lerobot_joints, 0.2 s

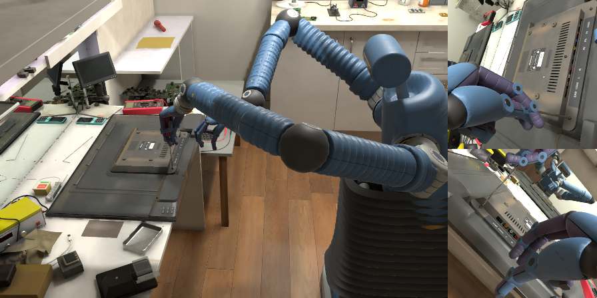R joints 141 31 -118 120 48 -63 98, 766 -14 86, 34 4 -94, 93 13 34, 35, tips 15 17 144, 24 66 142, 7 66 142, -8 32 70. L joints 142 35 -114 94 96 -52 20, 867 115 171, 10 13 -99, -80 60 0, 0, tips 16 -50 142, 23 -36 140, 5 -46 142, -9 -36 58. Torso joints 118. Camera 533 1428 952, 10 -85 -52, -99 -10 -3
{"right_j1.pos": 141.4, "right_j2.pos": 30.9, "right_j3.pos": -117.9, "right_j4.pos": 119.8, "right_j5.pos": 48.0, "right_j6.pos": -62.5, "right_j7.pos": 98.0, "right_grip.pos": 30, "right_thumb_x.pos": 15.2, "right_thumb_y.pos": 16.6, "right_thumb_z.pos": 144.4, "right_index_x.pos": 23.6, "right_index_y.pos": 66.2, "right_index_z.pos": 142.3, "right_middle_x.pos": 6.7, "right_middle_y.pos": 66.0, "right_middle_z.pos": 141.7, "right_ring_x.pos": -8.4, "right_ring_y.pos": 31.6, "right_ring_z.pos": 70.0, "left_j1.pos": 142.0, "left_j2.pos": 35.0, "left_j3.pos": -114.0, "left_j4.pos": 94.5, "left_j5.pos": 95.5, "left_j6.pos": -52.2, "left_j7.pos": 20.2, "left_grip.pos": 0, "left_thumb_x.pos": 15.6, "left_thumb_y.pos": -49.8, "left_thumb_z.pos": 142.4, "left_index_x.pos": 23.5, "left_index_y.pos": -36.0, "left_index_z.pos": 139.5, "left_middle_x.pos": 5.0, "left_middle_y.pos": -45.8, "left_middle_z.pos": 142.2, "left_ring_x.pos": -8.8, "left_ring_y.pos": -36.0, "left_ring_z.pos": 57.6, "t1.pos": 118.4}

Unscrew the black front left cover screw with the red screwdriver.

{"right_j1.pos": 141.4, "right_j2.pos": 31.0, "right_j3.pos": -117.8, "right_j4.pos": 119.7, "right_j5.pos": 48.1, "right_j6.pos": -62.5, "right_j7.pos": 98.0, "right_grip.pos": 30, "right_thumb_x.pos": 15.3, "right_thumb_y.pos": 16.7, "right_thumb_z.pos": 144.4, "right_index_x.pos": 23.6, "right_index_y.pos": 66.3, "right_index_z.pos": 142.3, "right_middle_x.pos": 6.6, "right_middle_y.pos": 65.6, "right_middle_z.pos": 141.9, "right_ring_x.pos": -8.3, "right_ring_y.pos": 31.4, "right_ring_z.pos": 69.8, "left_j1.pos": 146.4, "left_j2.pos": 29.8, "left_j3.pos": -119.9, "left_j4.pos": 95.5, "left_j5.pos": 87.5, "left_j6.pos": -59.2, "left_j7.pos": 48.7, "left_grip.pos": 0, "left_thumb_x.pos": 17.5, "left_thumb_y.pos": -75.5, "left_thumb_z.pos": 133.6, "left_index_x.pos": 17.8, "left_index_y.pos": -27.6, "left_index_z.pos": 134.7, "left_middle_x.pos": 4.1, "left_middle_y.pos": -25.9, "left_middle_z.pos": 131.7, "left_ring_x.pos": -8.8, "left_ring_y.pos": -35.8, "left_ring_z.pos": 58.2, "t1.pos": 118.1}
